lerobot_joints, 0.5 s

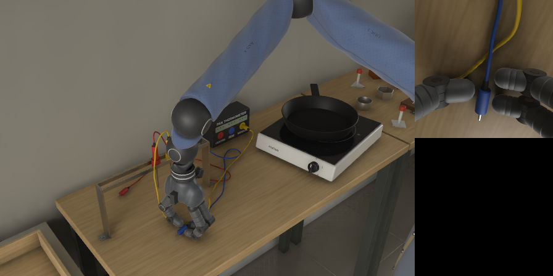R joints 115 7 -120 105 -59 17 6, 687 102 862, 1 0 -100, -100 0 -1, 18, tips 0 -21 158, 15 20 159, -15 20 159. Torso joints 589. Base. Camera 127 800 1727, 48 -69 -54, -83 -56 -1
{"j1.pos": 115.1, "j2.pos": 7.2, "j3.pos": -119.6, "j4.pos": 104.6, "j5.pos": -58.6, "j6.pos": 17.2, "j7.pos": 5.6, "grip.pos": 12, "thumb_x.pos": 0.0, "thumb_y.pos": -21.0, "thumb_z.pos": 158.2, "index_x.pos": 15.2, "index_y.pos": 19.6, "index_z.pos": 159.4, "middle_x.pos": -15.2, "middle_y.pos": 19.8, "middle_z.pos": 159.5, "t1.pos": 589.3, "forward.pos": 0.0, "left.pos": 0.0, "turn_left.pos": 0.0}

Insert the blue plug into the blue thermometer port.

{"j1.pos": 115.0, "j2.pos": 7.1, "j3.pos": -119.7, "j4.pos": 104.7, "j5.pos": -58.6, "j6.pos": 17.1, "j7.pos": 5.7, "grip.pos": 4, "thumb_x.pos": 0.0, "thumb_y.pos": -14.9, "thumb_z.pos": 158.7, "index_x.pos": 15.2, "index_y.pos": 11.5, "index_z.pos": 159.8, "middle_x.pos": -15.2, "middle_y.pos": 11.7, "middle_z.pos": 159.9, "t1.pos": 589.1, "forward.pos": -0.1, "left.pos": 0.0, "turn_left.pos": 0.0}
